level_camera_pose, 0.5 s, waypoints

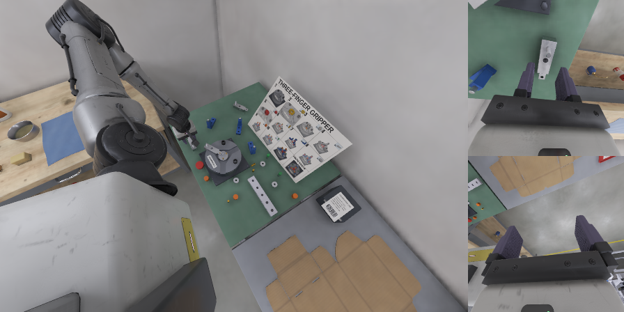R 289 222 -389, 0 100 0, 34 0 -94, 94. L -230 695 409, 0 100 0, -89 0 -46, 39. Base. Head 70 66. Camera 768, 0 91 41, 100 0 0
R572555153500600500534500406094 L443674352500600500411500454039 B500500500 E500500

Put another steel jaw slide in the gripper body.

L443686352500600500411500453039
